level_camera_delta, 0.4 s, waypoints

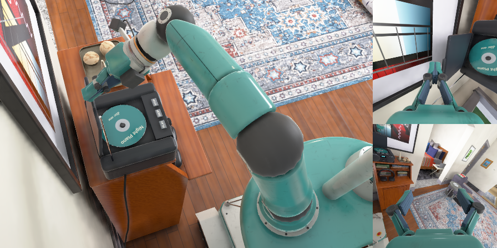R 725 568 680, -91 13 40, 31 -44 85, 96. L -160 649 397, -74 62 -27, 58 79 21, 0. Camera 1870, 5 89 45, 100 -6 0

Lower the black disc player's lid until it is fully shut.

R500500500 L485507495500500501500
